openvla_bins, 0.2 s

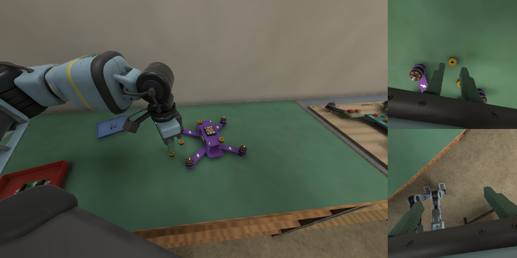R 395 117 142, 0 72 69, 95 22 -24, 110. L -79 52 422, 0 73 68, -47 -60 64, 28. Base. Head 19 44. Camera 388, 0 -72 -69

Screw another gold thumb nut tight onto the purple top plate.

128 128 128 128 128 128 255 128 138 137 129 127 128 65 128 128 128 128 128
